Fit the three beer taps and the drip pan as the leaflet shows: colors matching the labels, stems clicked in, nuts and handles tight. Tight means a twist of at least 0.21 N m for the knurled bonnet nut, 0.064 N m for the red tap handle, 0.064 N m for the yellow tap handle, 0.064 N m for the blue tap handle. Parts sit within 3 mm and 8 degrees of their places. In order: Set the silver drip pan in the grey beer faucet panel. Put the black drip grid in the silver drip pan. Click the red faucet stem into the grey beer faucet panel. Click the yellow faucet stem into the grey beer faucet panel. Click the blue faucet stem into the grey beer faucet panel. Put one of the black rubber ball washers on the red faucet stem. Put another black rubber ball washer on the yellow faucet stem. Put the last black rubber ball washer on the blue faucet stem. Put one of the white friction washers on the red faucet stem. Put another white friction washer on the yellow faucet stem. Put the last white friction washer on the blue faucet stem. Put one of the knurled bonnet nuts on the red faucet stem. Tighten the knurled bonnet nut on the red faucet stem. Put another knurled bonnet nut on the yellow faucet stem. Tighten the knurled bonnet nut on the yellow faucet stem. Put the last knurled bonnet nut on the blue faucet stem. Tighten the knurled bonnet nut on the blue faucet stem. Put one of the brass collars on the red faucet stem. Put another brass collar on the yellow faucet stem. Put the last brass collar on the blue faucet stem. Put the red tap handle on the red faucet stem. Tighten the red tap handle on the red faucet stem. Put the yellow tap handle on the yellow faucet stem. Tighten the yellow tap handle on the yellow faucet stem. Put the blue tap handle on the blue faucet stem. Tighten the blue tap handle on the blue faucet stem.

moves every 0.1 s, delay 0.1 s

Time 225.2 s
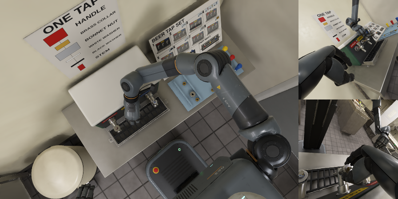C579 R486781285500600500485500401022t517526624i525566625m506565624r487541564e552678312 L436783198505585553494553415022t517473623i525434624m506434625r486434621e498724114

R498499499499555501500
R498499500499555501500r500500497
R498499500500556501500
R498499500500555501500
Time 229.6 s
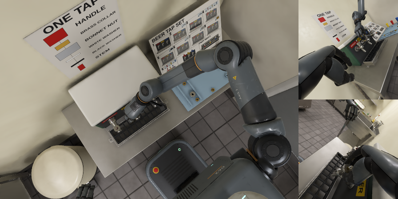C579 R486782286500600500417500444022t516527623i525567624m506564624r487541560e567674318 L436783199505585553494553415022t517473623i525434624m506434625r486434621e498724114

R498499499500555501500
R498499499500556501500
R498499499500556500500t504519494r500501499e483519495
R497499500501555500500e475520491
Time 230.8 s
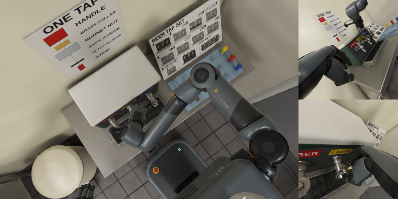C579 R486782285500600500527500596023t515526623i525566624m506564623r487542557e549699307 L436783198504585553494553415022t517473623i525434624m506434625r486434621e498724114

R499499501t501499500i500502500m500502500
Rt501499500i500503500m500502500
Rt501498500m500503500
R499500500500498500500m500502500
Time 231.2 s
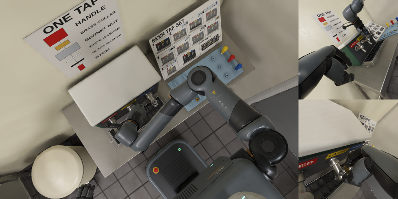C579 R486782286500600500542500591028t515523623i525569624m506567624r487542557e548701305 L436783198504585553494553415022t517473623i525434624m506434625r486434621e498724114

R499500500500488500500i500501500
R500500501500476500500t501500500i500501500m500501500r500499503
R500500500500462500500t501501500m500502501r500499505e510478514
R500500500501450500500r500498506
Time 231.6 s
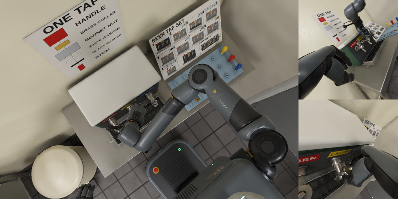C579 R486782286500600500525500597031t515521623i526570625m506569624r487542558e549699307 L435783198505585553494553415022t517473623i525434624m506434625r486434621e498724114

R500500500500445500500r500499505e521470519
R500500500500445500500
R500500500500444500500e529472517 L500500500
R501500500500444500500e528473514
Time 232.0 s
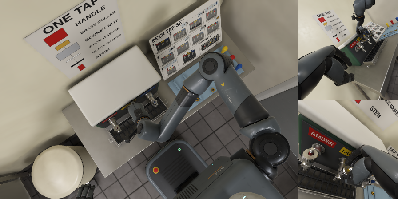C579 R485782286500600501449500586033t516521623i526571625m506570624r487540564e557686314 L436783198505585553494553416022t517473623i525434624m506434625r486434621e498724114

R501500500499444500500
R500500500499444500500t500502500m500501500e522480508
R500499500499444500500t500501500
R500500500499445500500
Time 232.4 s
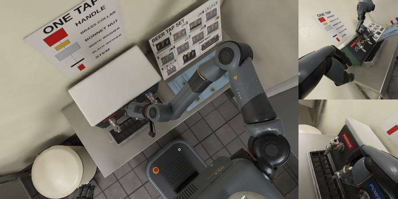C579 R485782285500600501402500519032t516522623i526571625m506570624r487540565e568676319 L436783198504585553494553415022t517473623i525434624m506434625r486434621e498724114

R500501501500445500500
R500500501500444499500
R500500500499444499500
R500500500499445499500t500503500i500498500m500497500r500500502
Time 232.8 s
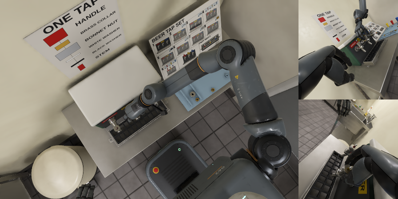C579 R486782285500600501420500440032t516522624i526571625m506571624r487540565e566674318 L436783198504585553494553415022t517473623i525434624m506434625r486434621e498724114

R499500500500445499500t500505500i500495500m500495500
R499499500500446499500m500495500
R499499500500456499500t500499500i500495500m500495500
R499499500500470499500t500501500i500499500m500499500
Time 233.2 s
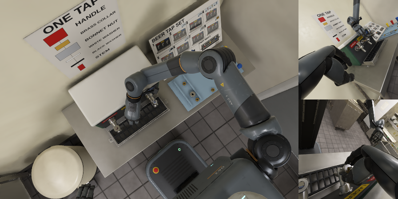C579 R486782285499600500490500401026t517525624i525568625m506567625r487540566e552678312 L436783199504585553494553415022t517473623i525434624m506434625r486434621e498724114

R499499500500495499500t501509498i500497499m500497499r500500499
R500500500500519500500t501517496i500493498m500495498r500500497
R501500500500538500500t502521494i499491497m500492496
R501499500500550500500t501513497i500494499m500495498r500500497 L501499501
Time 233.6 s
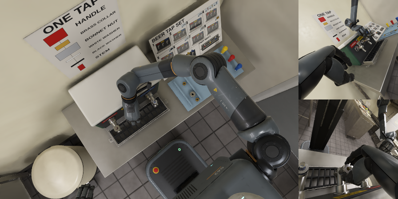C579 R486782285500600500502500400023t517526623i525567625m506565624r487540565e549679310 L435783198505585553494553415022t517473623i525434624m506434625r486434621e498724114

R499499499499555501500t502513497r500500497
R499499499499556501500t503515496i499492498m500494498
R499499499500556501500t503517495i499491497m500493497r500500497 L500500499
R498499499500555501500t503518495
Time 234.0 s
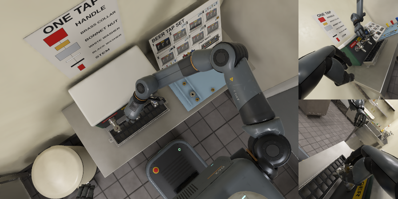C579 R486782286501600500430500428023t516527623i525567625m506565624r487540561e564675318 L436783199505585553494553415022t517473623i525434624m506434625r486434621e498724114

R498499500500555501500r500501497
R498499500500556501500t503519495
R498499500500556501500
R498498500500556501500r500501498e483518495
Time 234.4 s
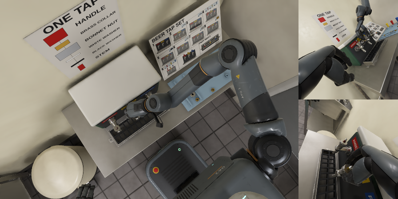C579 R486782286500600499400500503022t516526623i525566624m506564624r487541558e568675319 L436783198504585553494553415022t517473623i525434624m506434625r486434621e498724114

R498498501501556501500
R497499501501556500500e473525488
R498499501501556500500e469524484
R498498501501556500500
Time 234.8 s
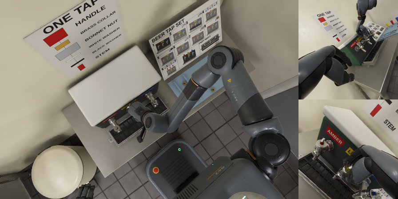C579 R486782286500600499436501577022t515526623i525566624m506564624r486542556e560684316 L436783198504585553494553415022t517473623i525434624m506434625r486434621e498724114

R498499501501556500500e475531480
R499499502501554500500t504515496i500494498m500495498
R499499502501544500500t501505499i500498499m500498499 L500500501
R499499502501532500500t500499500i500501500m500501500e489515487
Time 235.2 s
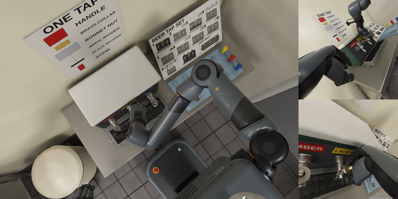C579 R486782285500600499512501599022t515526623i525566624m506564624r486542556e550696308 L435783198504585553494553415022t517473623i525434624m506434625r486434621e498724114

R500499502500518500500t500499500i500501500
R500499501t501499500i500502500m500502500
Rt501499500i500503500m500503500
Rt501499500
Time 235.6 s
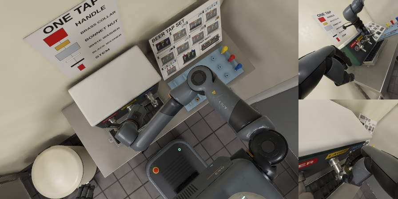C579 R486782286500600500542500591027t514523624i525567624m506566624r486542556e548700305 L435783198505585553494553415022t517473623i525434624m506434625r486434621e498724114

R499500500500498500500i500501500
R499500499500488500500
R499500499501476500500
R500500500501462500500t501500500i500501500m500502500r500499504e510478514
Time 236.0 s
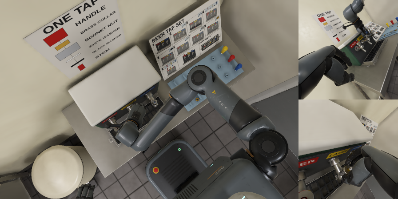C579 R486782286500600500535500594030t515522624i526569624m506568624r486542556e548700306 L435783198505585553494553415022t517473623i525434624m506434625r486434621e498724114

R500500500500451500500r500499505
R500499500500445500500i500501501r500500506e523471520
R500499500500444500500r500499505e524469518
R500500500500444500500
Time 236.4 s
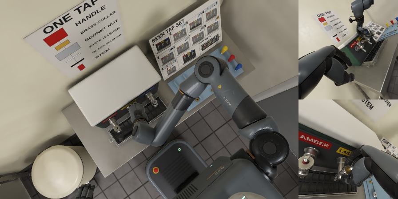C579 R485782286500600501468499595032t516522624i526570624m506570624r487541561e554689312 L435783198505585553494553416022t517473623i525434624m506434625r486434621e498724114

R500500500499444500500t500501500e528474514
R500500500499444500500m500501501
R500500500500444500500e521482507
R501500501500445500500
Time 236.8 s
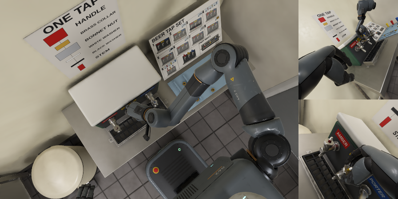C579 R485782285500600501408500539032t516521624i526570625m506570624r487540564e565678318 L436783198505585553494553416022t517473623i525434624m506434625r486434621e498724114

R501500501499445499500 L500500499
R500500501499444499500 L500500499
R500499500499444500500t500504500i500496500m500497500r500500502
R500500500499445499500t500506500i499494500m500494500
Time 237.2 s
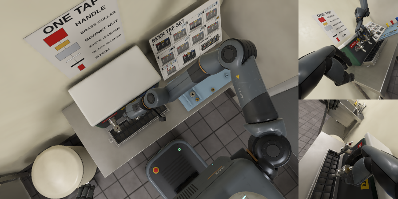C579 R486782285500600501409500458032t516522624i526570625m506571625r487540564e568674319 L436783198504585553494553415022t517473623i525434624m506434625r486434621e498724114

R500500501500447499500t500506500i499494500r500500502
R499499501500456499500t500501500i499494500m500494500
R498499500499470499500t500507498i500495498m500496498
R498500500499494500500t501521494i499489497m500491496r500500498
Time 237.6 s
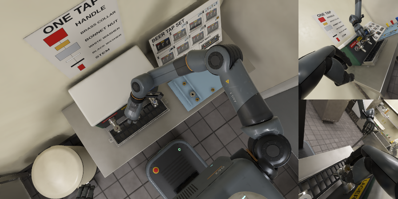C579 R486782285500600501463501407025t517525624i525566626m506566625r487540567e557676315 L435783198504585553494553415022t517473623i525434624m506434625r486434621e498724114

R499500501500518500500t503534487i499484494m500487493r500500497
R499499501500538500500t503536486i499483494m500486494
R498499500500551501500t504536486i499482494m500485494r500500497
R498499500500555501500t505535486m500484493r500500497
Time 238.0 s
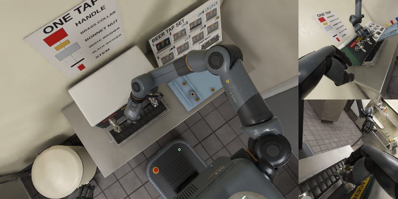C579 R486782285500600500447500415021t516527623i525565625m506565624r487540564e560676316 L436783198505585553494553415022t517473623i525434624m506434625r486434621e498724114

R497499501500555501500r500500497
R497499501500556501500r500500497
R497499502500556501500e499503500
R498499502500555501500m500485493r500501497
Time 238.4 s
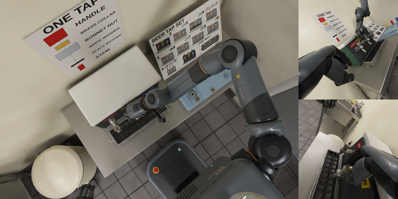C579 R486782285500600500401500483021t515527624i525564625m506564624r487540561e569674319 L436783198505585553494553416022t517473623i525434624m506434625r486434621e498724114

R498499502501555500500e481514494
R498499502501555500500
R498499502501555500500t507535485r500501499e473523488
R499499503501556500500 L500500501
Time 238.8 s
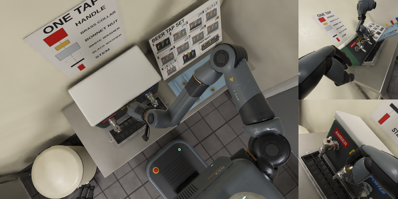C579 R486782285500600499421501562021t515527624i525564625m506564624r487541558e563681317 L436783198504585553494553415022t517473623i525434624m506434625r486434621e498724114

R500499502501554500500e474527483
R500499502501544500500
R501499502501533500500 L501500501
R501499502500529500500e488514489
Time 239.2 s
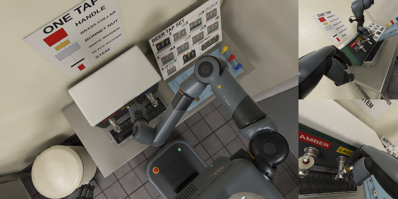C579 R486782285500600500486500599021t514527623i525564625m506565624r487542557e552692311 L435783198504585553494553415022t517473623i525434624m506434625r486434621e498724114

R502499502500528500500
R502499501500528500500t511535486m500484493r500501499
R502499501500526499500
R503499501500517499500t514536486
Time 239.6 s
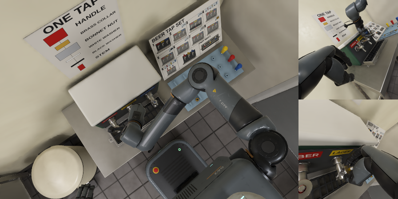C579 R485782286499600500528500596021t511527623i525563625m506565624r486542557e548698306 L435783198505585553494553415022t517473623i525434624m506434625r486434621e498724114

R503499500
hold
hold
Rt508519495i499492497m500491497
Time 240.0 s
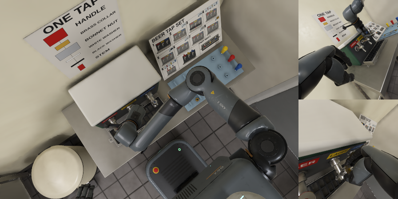C579 R485782286500600500541500591021t511527623i525563625m506565624r486543556e547701305 L435783199505585553494553415022t517473623i525434624m506434625r486434621e498724114

Rt499500500i500499500m500500501
Rt500499500i500501500m500501500
R502499499t500499500i500502500m500502500 L501499499
Rt501500499i500502499m500503499
Rt500499500i500502500m500503500
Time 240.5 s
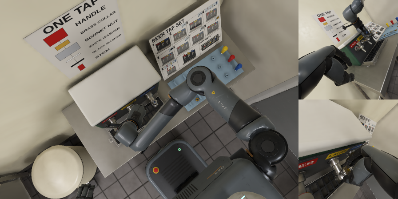C579 R486782286500600500542500591026t510523624i525565625m506566625r486543556e547701305 L435783199505585553494553415022t517473623i525434624m506434625r486434621e498724114

Rt503496500i501506500m500505500r500498504
Rt505497500m500503500r500497506
Rt505499500r500498507
Rt503501500i500501500r500499506
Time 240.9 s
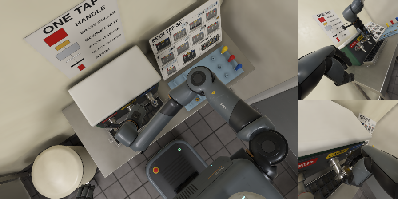C579 R486782286500600500542500591034t513521623i526570625m506571625r487541560e547701305 L435783198505585553494553415022t517473623i525434624m506434625r486434621e498724114

R500495500t502502500r500500504
R500487500r500500503
R501478501t501499500i500501500m500502500e502487506
R502472502500499500500e503483508
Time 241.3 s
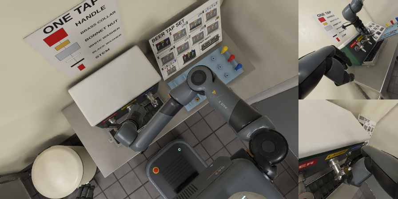C579 R486779286500600500542500591033t517522623i526572625m506571625r487540566e548700305 L435783198505585553494553415022t517473623i525434624m506434625r486434621e498724114

R508475504500495500500
R517486509500489500500i500501500
R524493512500485500500
R529497515500482500500 L501499501
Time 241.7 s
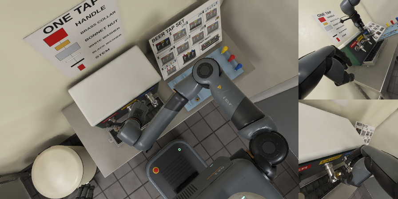C579 R489770288500600500534500594036t517521623i526573625m506573625r487540567e552693310 L435783198505585553494553416022t517473623i525434624m506434625r486434621e498724114

R530498515500481500500
R530498515500481500500e536479516
R530498515500482500500
R529499514500482500500
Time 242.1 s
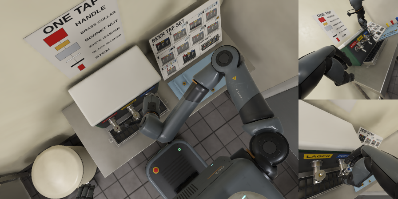C579 R502769294500600500507500600036t517521623i526573625m506573625r487540567e568685318 L436783199505585553494553415022t517473623i525434624m506434625r486434621e498724114

R529501514500481500500
R530504514500481500500
R530507514500482500500e544487501
R530510514500482500500e544487498
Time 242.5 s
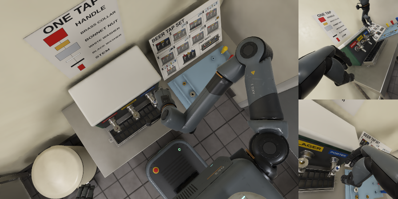C579 R515769300500600500478500598036t517521623i526573625m506573625r487540567e587679321 L435783198505585553494553416022t517473623i525434624m506434625r486434621e498724114

R530513514500481500500
R530515514500481500500
R529517514500482500500e544499488
R529520514500482500500e543502486
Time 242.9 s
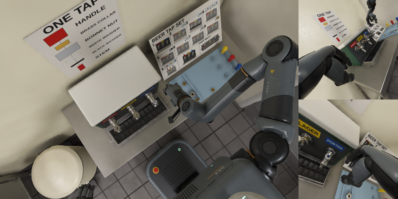C579 R528774306500600500452500587036t517521623i526573625m506573625r487540567e606674319 L435783198505585553494553416022t517473623i525434624m506434625r486434621e498724114

R530523514500481500500e538504484 L500500500
R530525514500481500500e531501486
R529527515500482500500
R529528515500482501500
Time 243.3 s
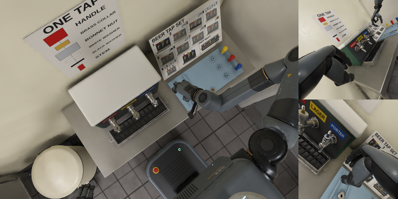C579 R541784311500600500429500570036t517521623i526573625m506573625r487540567e622675313 L436783198505585553494553415022t517473623i525434624m506434625r486434621e498724114

R528527513500482501500
R526526512500483500500
R523525511499485500500e508512496
R518525509499489500500e504515498 Le500501500
